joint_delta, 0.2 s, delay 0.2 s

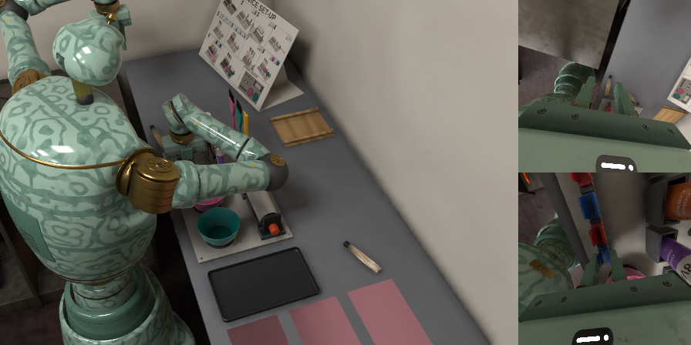R joints 78 21 -77 133 -153 136 173, 309 -55 60, -1 0 -100, 89 -45 0, 20. L joints 142 69 -104 119 -113 133 70, 384 327 263, 0 -1 -100, 93 -37 0, 36. Torso joints 273. Base. Camera -364 -979 1160, 52 49 -70, 69 -72 0

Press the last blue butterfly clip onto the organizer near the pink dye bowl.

R486505488496488486499480 L500498500498500500499500 B500500500
